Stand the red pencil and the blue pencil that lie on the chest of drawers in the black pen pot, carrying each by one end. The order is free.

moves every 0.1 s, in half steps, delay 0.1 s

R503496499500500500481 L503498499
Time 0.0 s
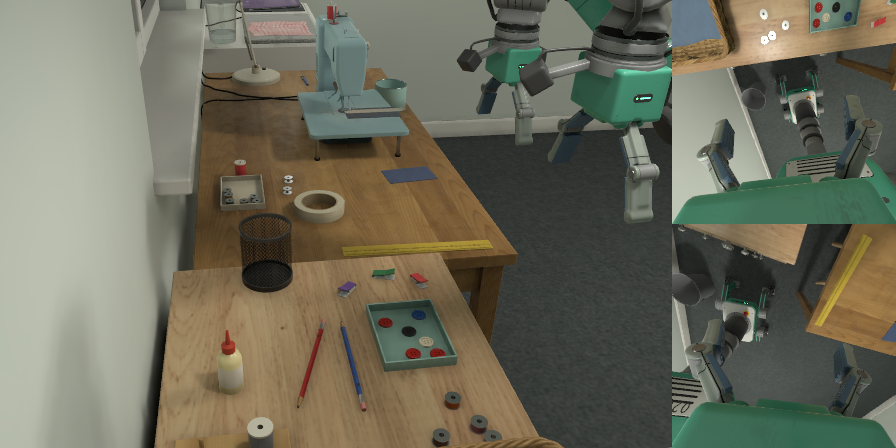C530 R568598484500600500477500597116e606542560 L568578392500600500477500597116e643520353

R486500487499496502500
R462506468496490503463
R440514450496482505500
R424518441494474508460e447510450
R420518436490468511473e444518450
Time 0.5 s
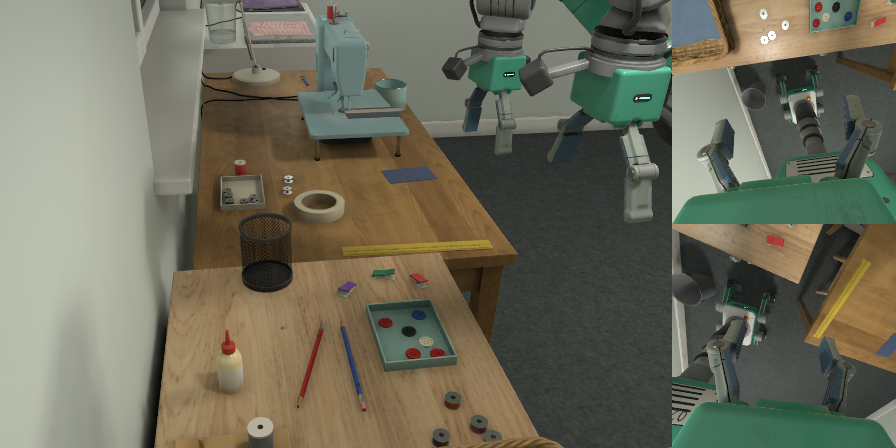C530 R559600477498600498468502595074e601542554 L568578393500600500477500597116e643520353

R423516440488466510471e450522456 L504496497
R431516446488464512500e456524463
R438516450489464513477e459526469
R440516450489464513500e461528470
R440516450488464512500e462532468
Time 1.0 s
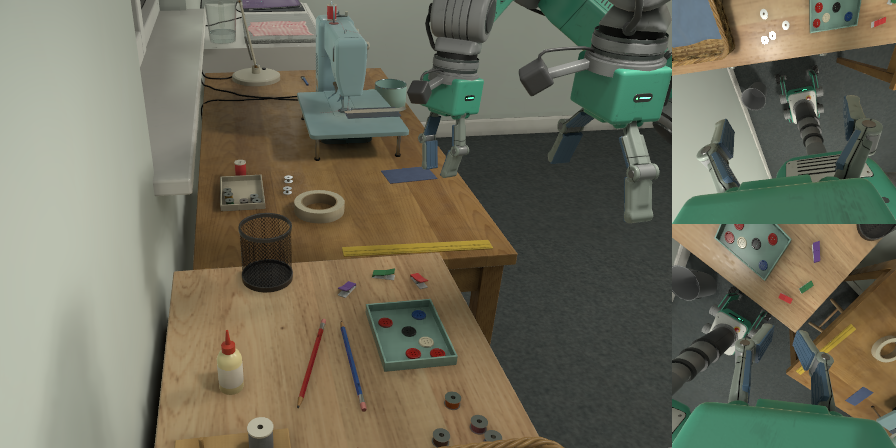C530 R540605463492599487440506580023e589547543 L568578392500600500477500597116e643519353

R440520450488464512500e462536468
R438520450488464512500e459540465
R434524448489464513500
R431526446489464513500
R429532441488464512500
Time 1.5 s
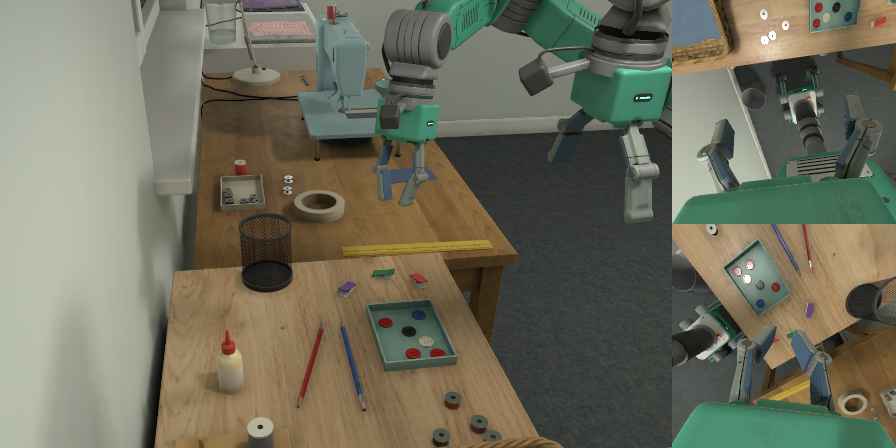C530 R520612449490596473416506553022e577557531 L568578392500600500477500597116e643519353

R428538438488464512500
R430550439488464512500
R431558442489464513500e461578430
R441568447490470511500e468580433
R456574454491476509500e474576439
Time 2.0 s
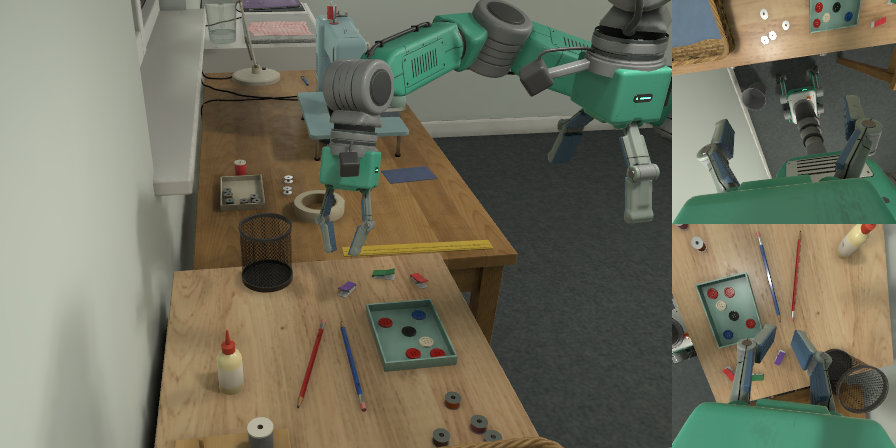C530 R502627434492592461403502524022e568574514 L567578392500600500477500597116e643519353

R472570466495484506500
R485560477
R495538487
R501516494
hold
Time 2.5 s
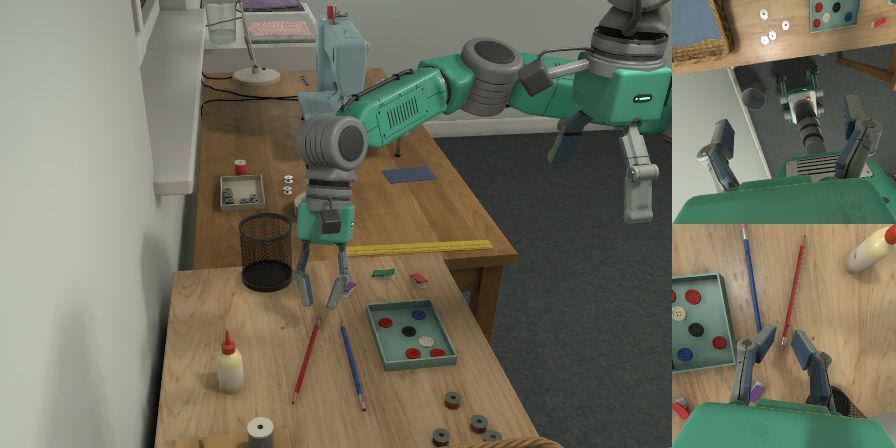C530 R498640428493591459401500517022e565583507 L567578392500600500477500597116e644519353

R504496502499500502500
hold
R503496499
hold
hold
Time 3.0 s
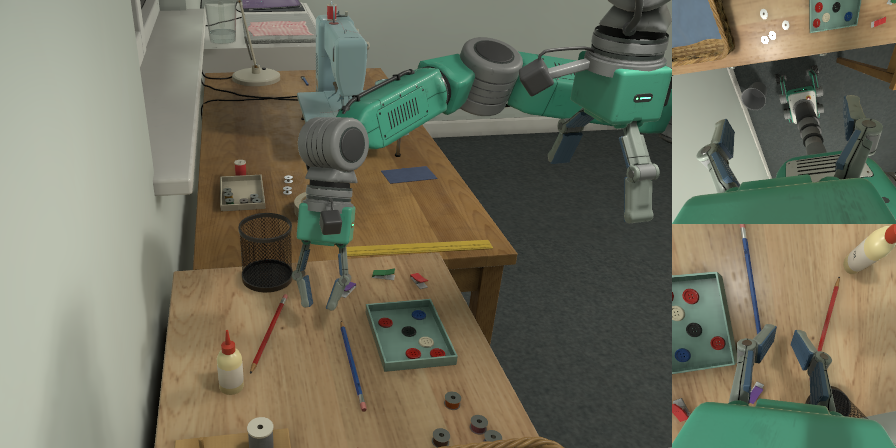C530 R498640428493591458401500517022e565583507 L568578392500600500477500597116e644519353

B505503500
B517510500
B531518500
B540522500
B540522500
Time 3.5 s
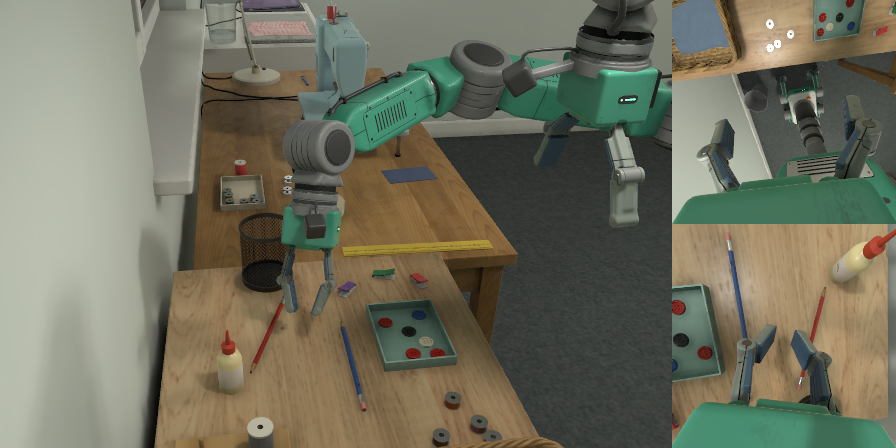C530 R488640420493591458401500517022e556583498 L558578385500600500477500597116e634519344

B532518501
B518510501
hold
hold
hold
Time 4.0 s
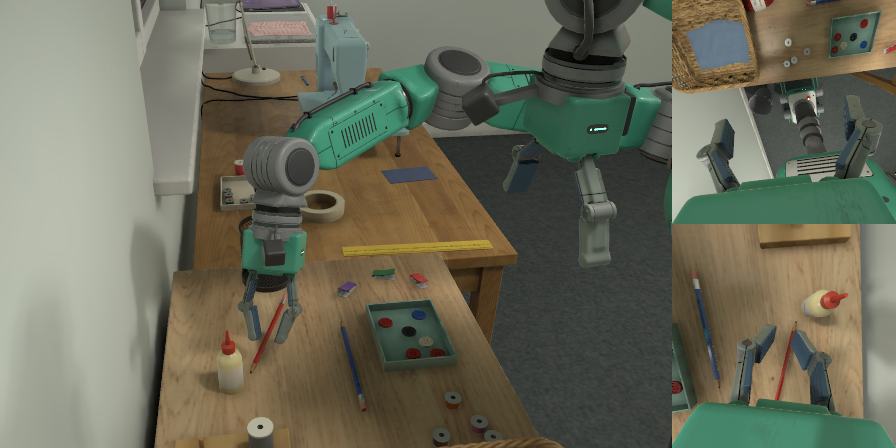C530 R481640411493591459401500517022e549583492 L551578375500600501477499597116e627519337

hold
hold
hold
hold
hold
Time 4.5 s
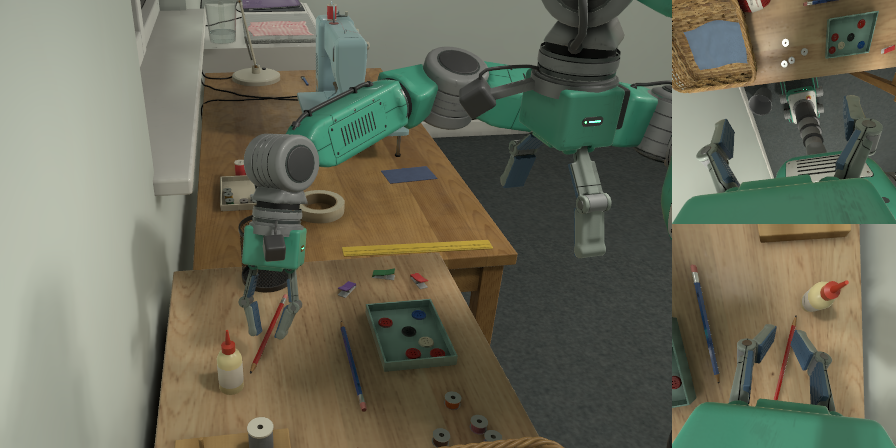C530 R481640413493591458401500517022e549583492 L551578377500600500477500597116e627519338

L503498499
hold
R497500501503502499500
R484512501512504499500
R475526501517506497500
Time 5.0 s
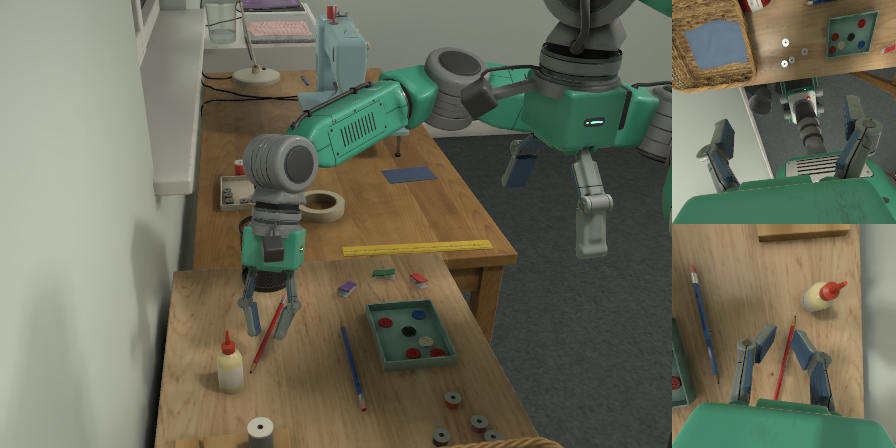C530 R480641413493591460402500518022e549583491 L551578377500600500477500597116e627519338

R482538500 L502498496
R496542500504502500500
R504534502
R504520502
R504510502
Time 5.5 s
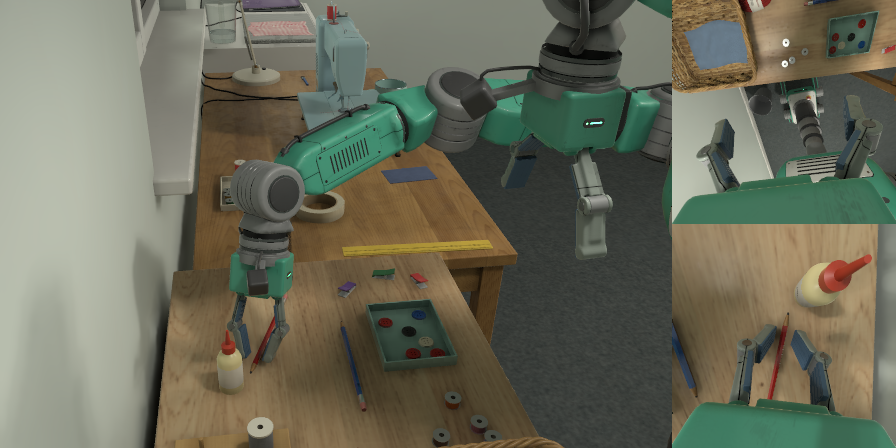C530 R477650413493594466402500520022e549589482 L551578377500600500477500597116e627519338

hold
hold
R502504501501500498490
R502504501500500500490
R504504502500500500490
hold
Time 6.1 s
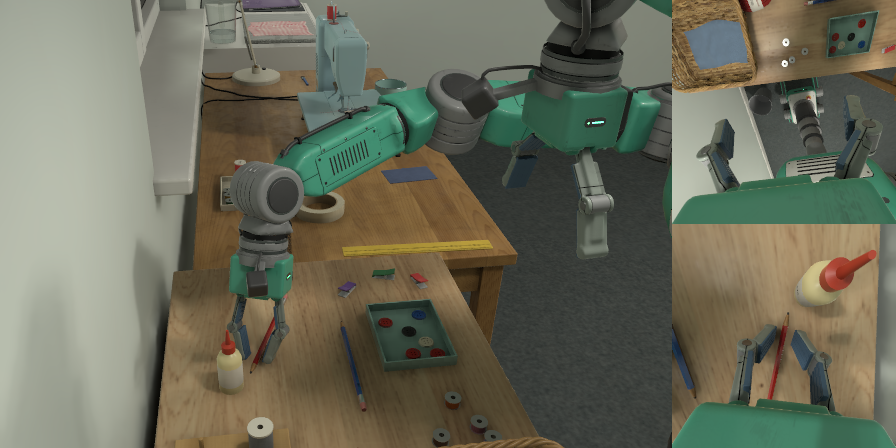C530 R477650413493594466402500520022e549589482 L551578377500600500477500597116e627519338

hold
R502504501500500500493
hold
hold
hold
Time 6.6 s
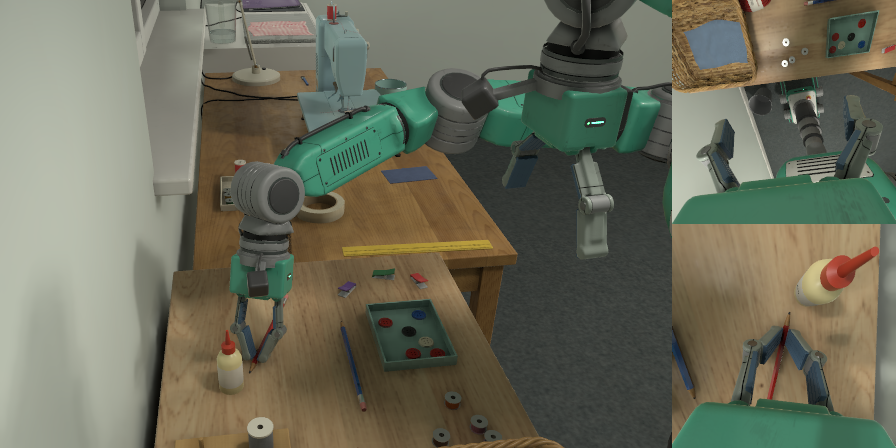C530 R477650413493594466402500520007e549589482 L551578377500600500477500597116e627519338

R503504499502500501497
hold
hold
R503480499498502499500
R503454499495502502500
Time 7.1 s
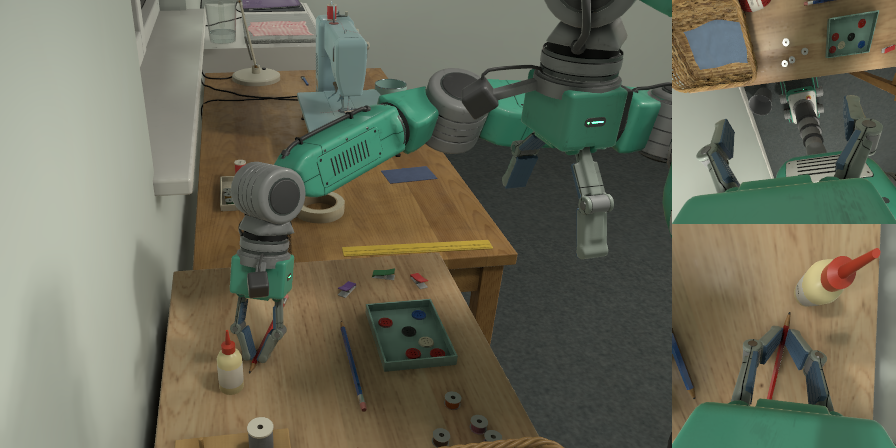C530 R477651413493594467402499520007e549589482 L551578377500600500477500597116e627519338

R499420502486506506500
R498402508477508511500e501466561
R496396513471510515500
R495400515468510516500
R494404517466510515500
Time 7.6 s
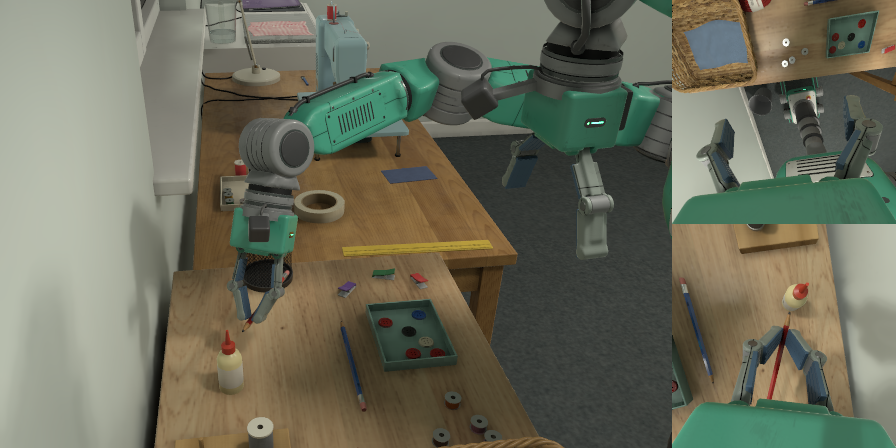C530 R475630415483586452404496527007e550578498 L551578377500600500477500597116e627519338

R494410522466512515500
R496418527466512515500
R497422530466510515500e513506569
R498428532469510514500e515512565
R496432536469512514500
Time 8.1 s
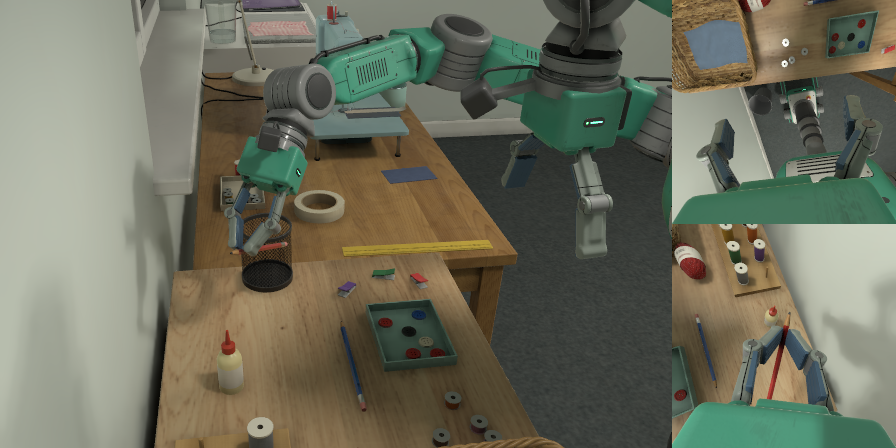C530 R473610420468567433407493537007e553575515 L551578377500600500477500597116e627519338

R496434540468512516500
R499440544466510515500
R499446548466510515500
R499452553468510516500
R499458557468512516500
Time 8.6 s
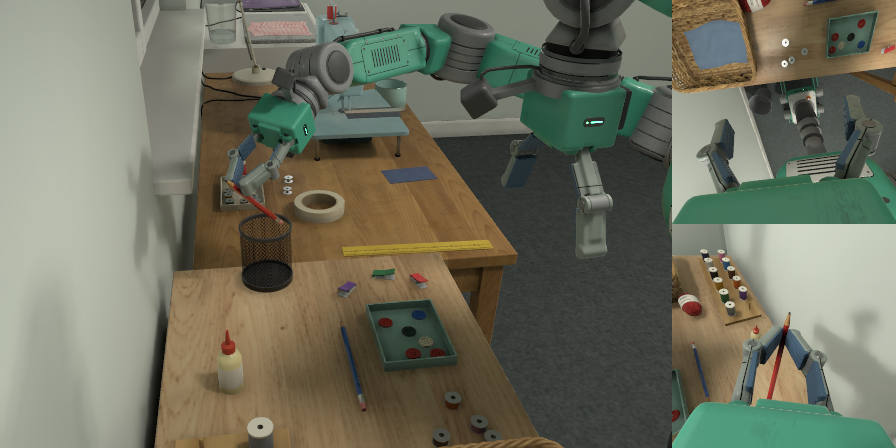C530 R472593433452538421413495550007e561580535 L551578377500600500477500597116e627519338

R501468561468512516500
R501480561469510514500
R500492560471508513500
R499502553480506510500
R499510544485506508500
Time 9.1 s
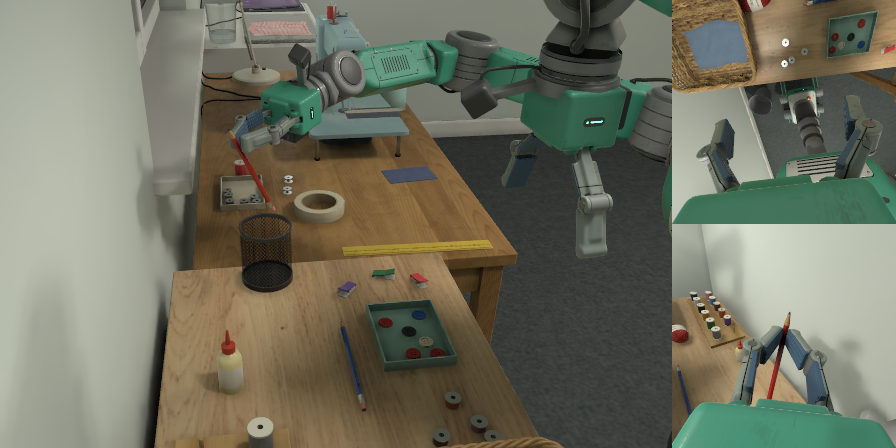C530 R471588449442509419419499558007e568593548 L551578377500600500477500597116e627519338

R502506523
R503502508
hold
hold
hold
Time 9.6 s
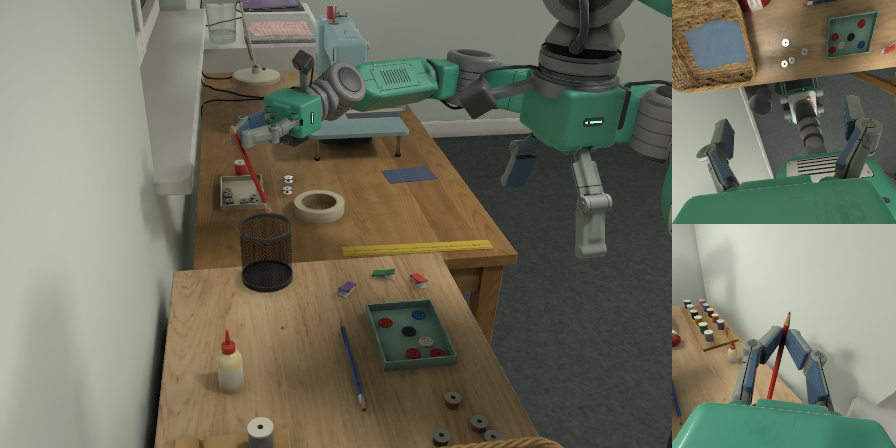C530 R470590454440504420420500560007e569597550 L551578377500600500477500597116e627519337

hold
R504494495
R507492495
R507490495
hold
hold
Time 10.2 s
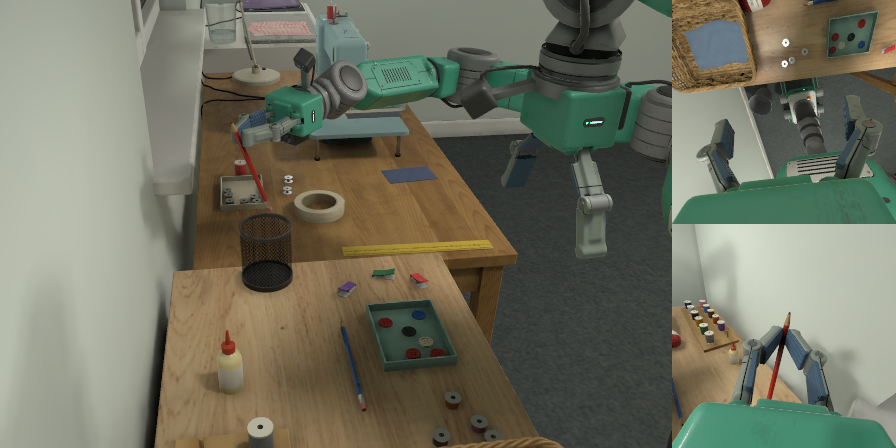C530 R471589454440504420420500560007e569596550 L551578377500600500477500597116e627519337

hold
R504520500
R507544504
R508566506497500501500
R507570508
R507572508
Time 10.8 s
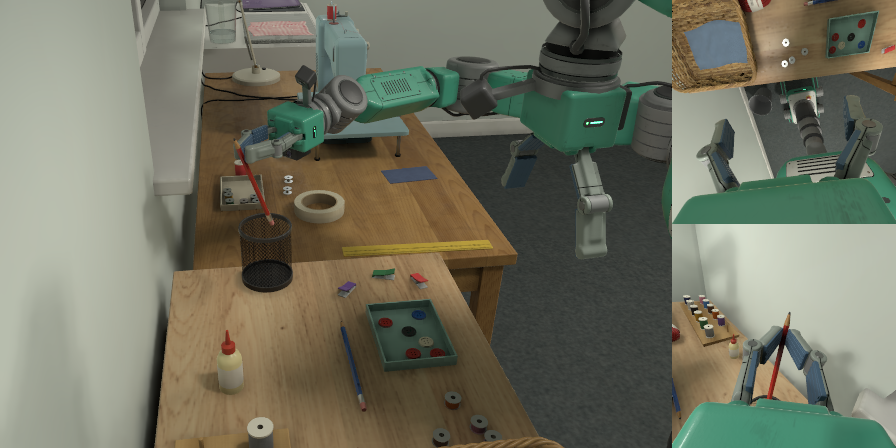C530 R472600455440503420420500560007e570606551 L551578377500600500477500597116e627519337

R508564506
R509554504
R507544504
R505532503
R504524500500500500524
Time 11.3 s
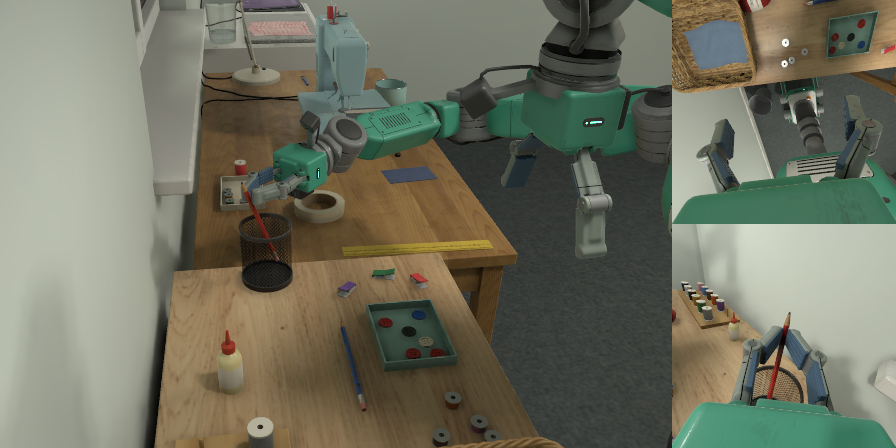C530 R473616457440503420420500560007e573618552 L551578377500600500477500597116e627519337

hold
R504500497
hold
hold
hold
hold
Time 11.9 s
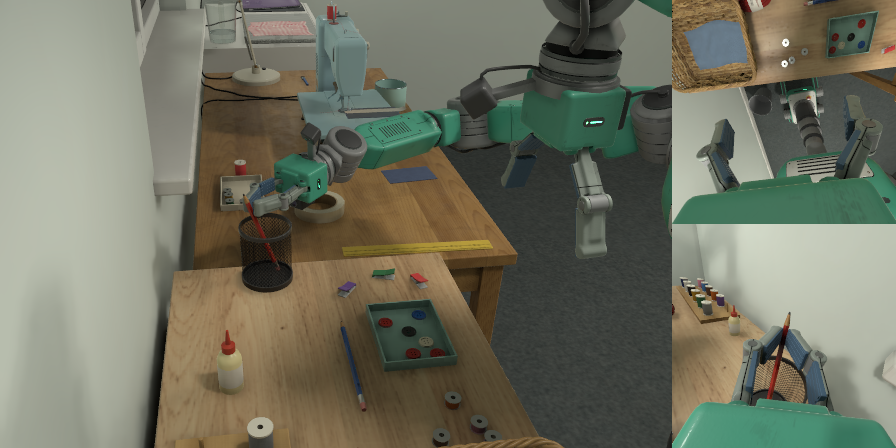C530 R473618457440503420420500560007e573619551 L551578377500600500477500597116e627519337

hold
hold
hold
hold
hold
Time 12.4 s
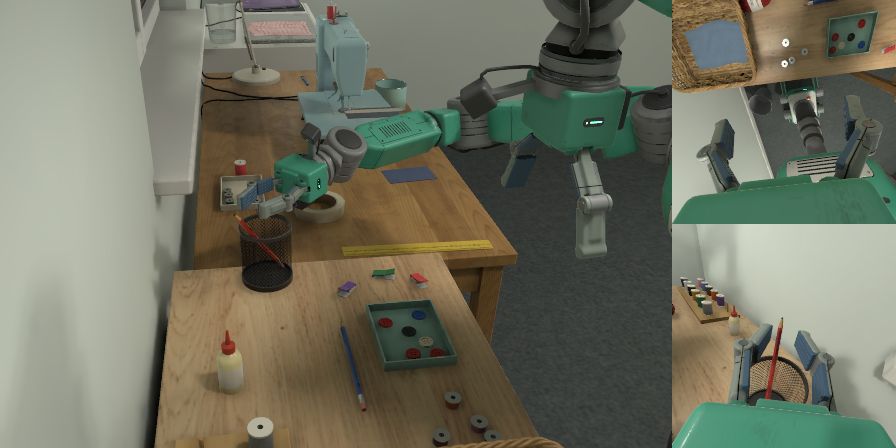C530 R473618457440503420420500560031e573619551 L551578377500600500477500597116e627519337

R520482514503498499500
R539470526505496498500
R548466521514492498500e520458532
R544476501524484496500e508448520
R537486487530480493500e494448504
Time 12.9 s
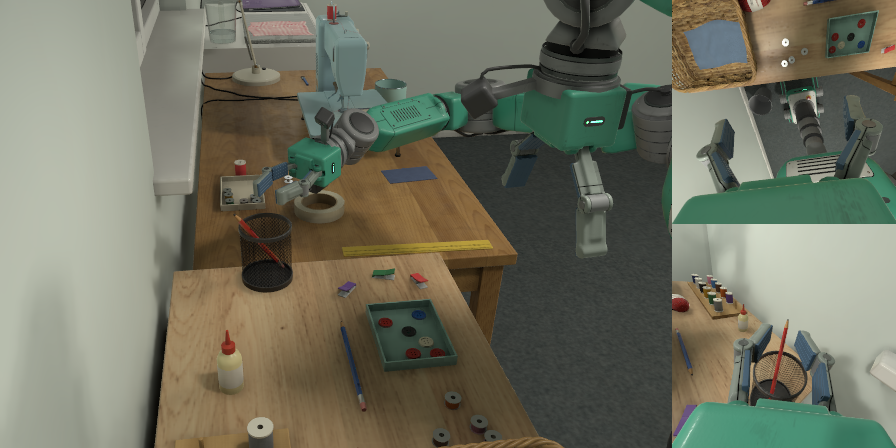C530 R480614461444509418417497556031e577613557 L551578377500600500477500597116e627519337

R532494480531480491491e486454493
R531500473531480491500
R531502468530480493500
R530502466530480493500
R529504463530480493500
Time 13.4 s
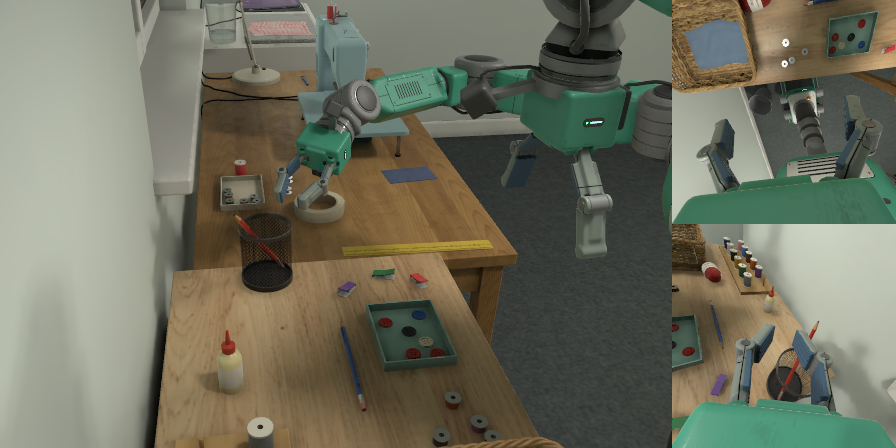C530 R488614455460536415408490539023e575601556 L551578377500600500477500597116e627519337

R528506460530480493500
R529508459531482491500
R529508459531482491500
R531508459530480493500
R531512459530480493500
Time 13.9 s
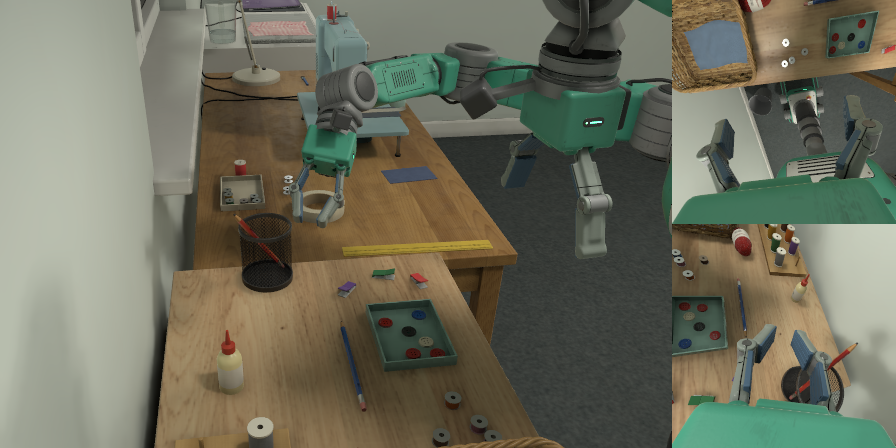C530 R495617445478560423402490520022e567593548 L551578377500600500477500597116e627519337

R529516459532480493500
R530518457532480493500e466480441
R530522457530480493500e466484437
R529532459530482493500e467490435
R528538460530482493500
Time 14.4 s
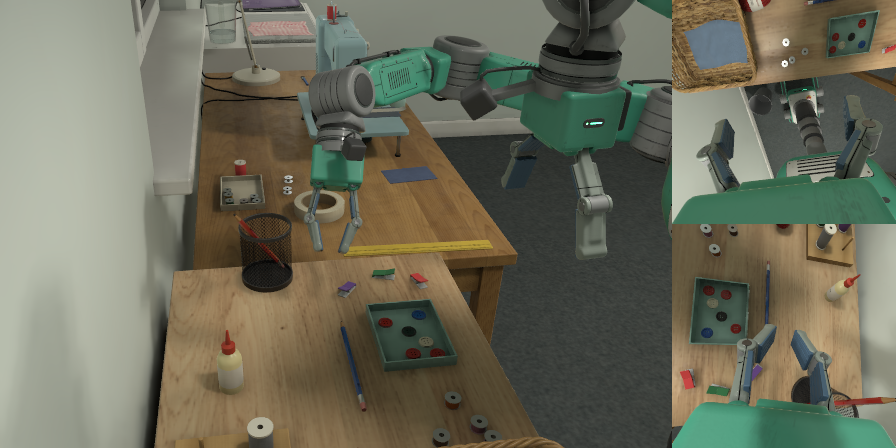C530 R502624434497582442400494497022e557587531 L551578377500600500477500597116e627519338

R525550463529482492500
R521558466525484494500
R515556474517490497500
R510548485507496499500
R505528494e493522488
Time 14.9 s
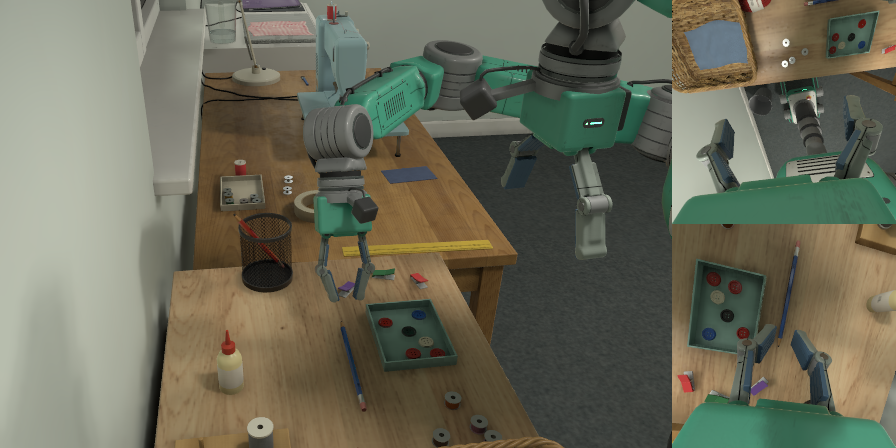C530 R507638426506591458401500485022e552587519 L551578377500600500477500597116e627519338

hold
hold
hold
R503516495
R503536490
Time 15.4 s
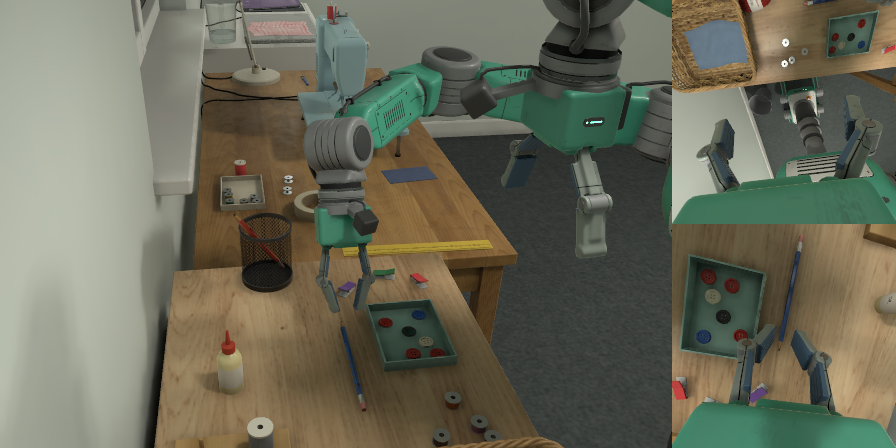C530 R507640426506591458401500485022e552589519 L551578377500600500477500597116e627519338

R501544489
R499536493
R502528496
R504518497
R504508497
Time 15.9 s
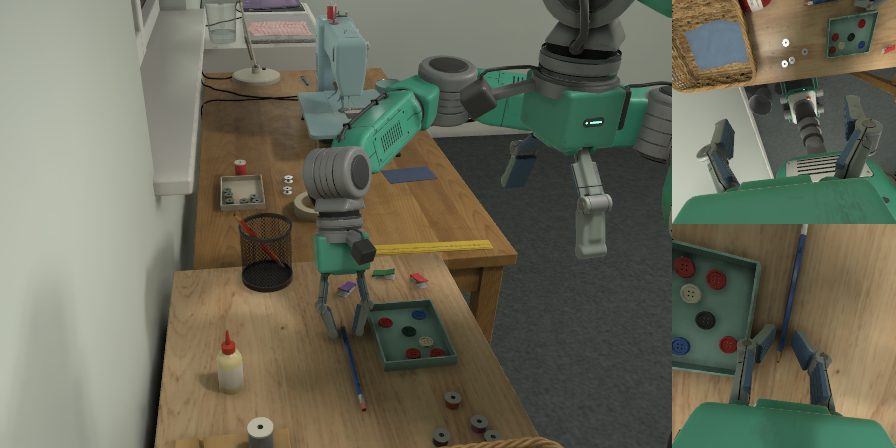C530 R506650425506591458401500486022e551593517 L551578377500600500477500597116e627519338

hold
hold
R504502497500500500490
R504502497500500500490
R504502497500500500490
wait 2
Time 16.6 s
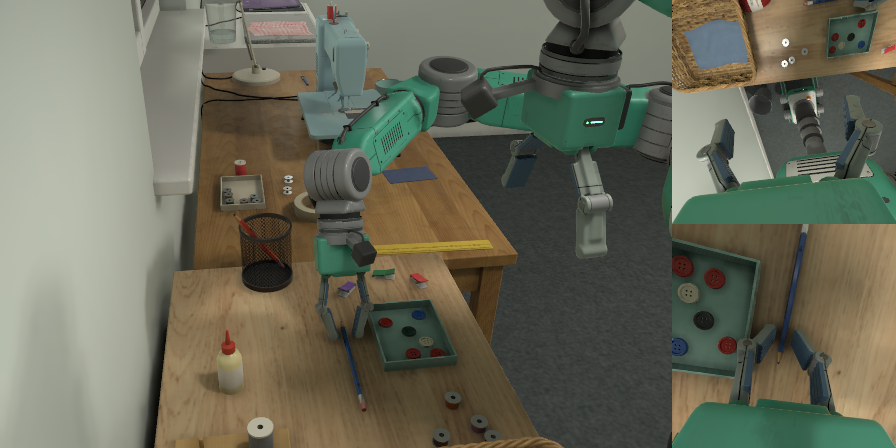C530 R507650425506591458401500486013e551593517 L551578377500600500477500597116e627519338

R501502498500500500493
hold
hold
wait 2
R502476501e499496497
R501448503502500501500e498484495
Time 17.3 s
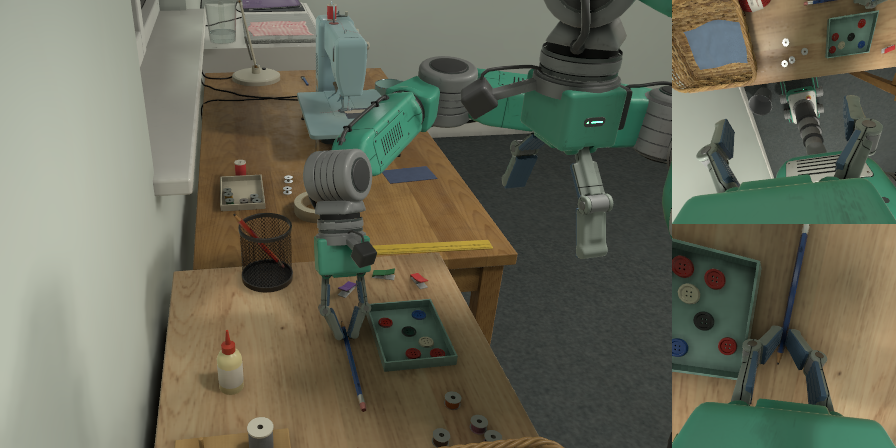C530 R507650425506591458401500485008e551593517 L551578377500600500477500597116e627520338

R496416507511498505500e501458489
R495402515522494511500e499440475
R491396522529492514500e502432470
R486402529532492516500
R483410534534492517500
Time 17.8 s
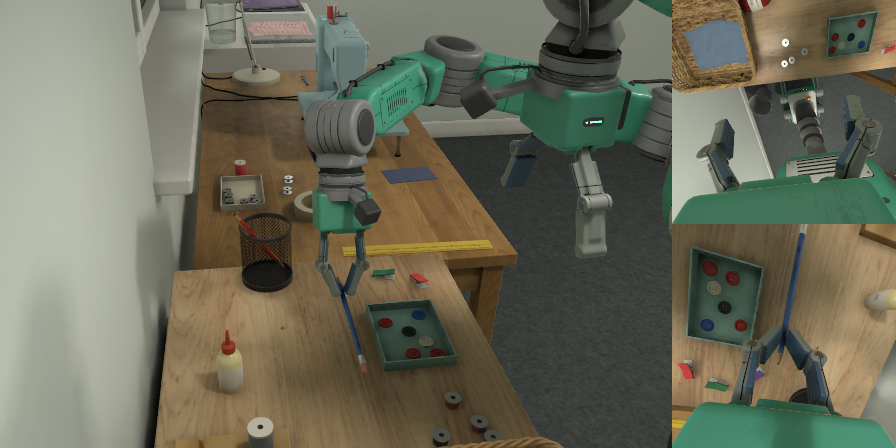C530 R505631428502595470402496482007e552581514 L551578377500600500477500597116e627519338

R481418540536492518500
R482426542536492518500
R479432543536494518500e509458469
R479438543536494518500
R478442545535492515500
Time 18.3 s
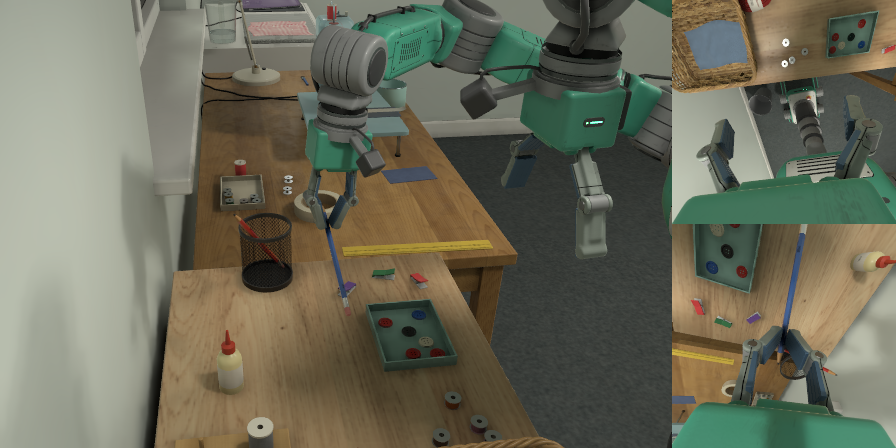C530 R499609439486599502405487472007e556564507 L551578377500600500477500597116e627519338

R476444549535492515500
R475446550536492518500
R475450552536492518500e510476485
R475454552534492517500e507482490
R473460556534492517500e507484495
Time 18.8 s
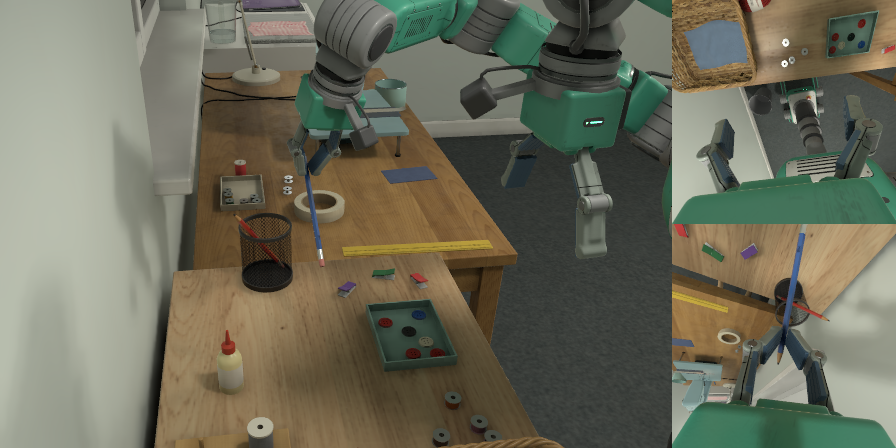C530 R492596453471591531410484460007e559555504 L551578377500600500477500597116e627519338

R471464559536492518500e508484497
R471472559534492517500e507490504
R471480559531494515500e505496509
R474490554523494511500
R478498545516496508500
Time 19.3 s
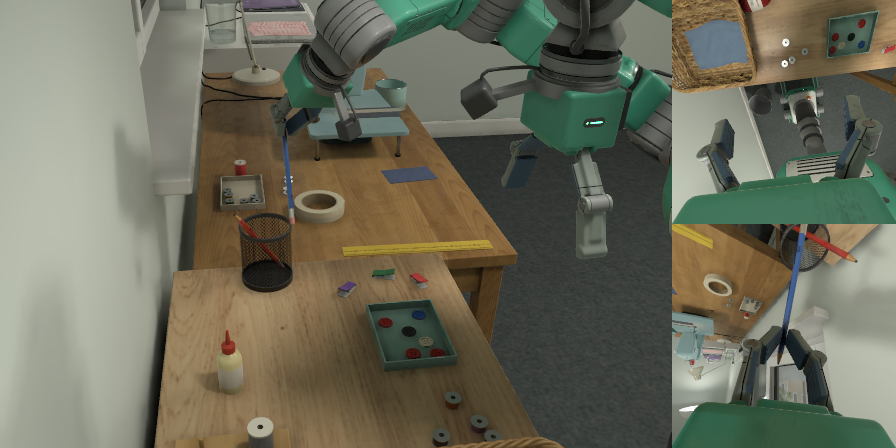C530 R484590467457575550414485451007e561552505 L551578377500600500477500597116e627519338

R488500525508498506500
hold
R503494499502500501500
R504496497
R504500497
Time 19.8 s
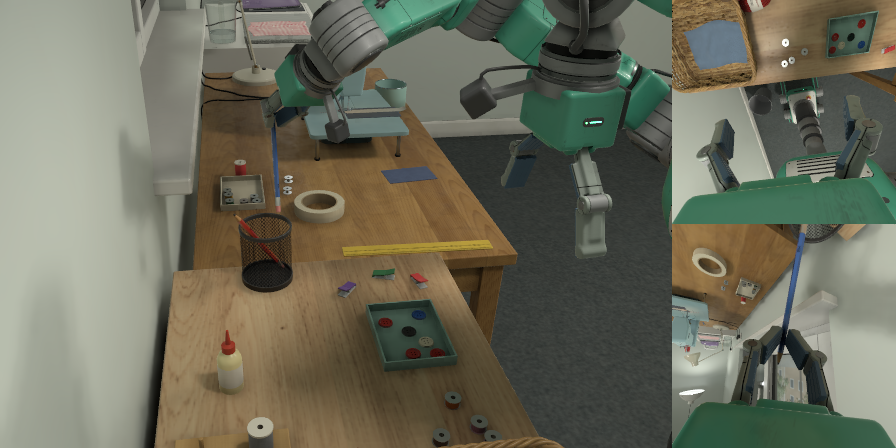C530 R480590473453569555416485448007e561552507 L551578377500600500477500597116e627519338

R504520493
R503542490
R503562486e481532493
R503570484e478538494
R503572484e480536490
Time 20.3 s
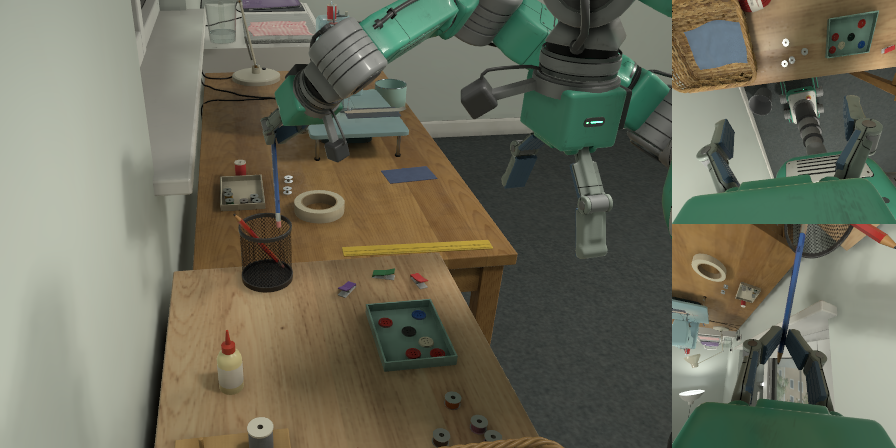C530 R480600471454569555416485448007e559557507 L551578377500600500477500597116e627519338

R504566487e482532487
R504554487e486528489
R505544489e487524489
R504532491e489520490
R504524493500500500524
